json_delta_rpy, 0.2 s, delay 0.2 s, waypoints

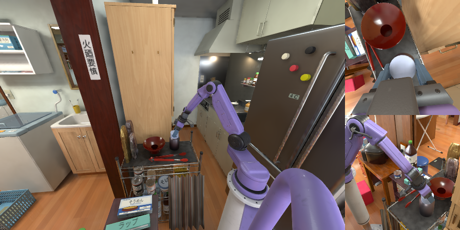R 525 -141 143, 35 23 -91, 55 -84 0, 64. Camera 39 469 647, 58 -70 -41, -77 -64 0

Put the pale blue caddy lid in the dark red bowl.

{"arm": {"position": {"x": 1.1, "y": 1.0, "z": 14.5}, "grip": 0.59}}
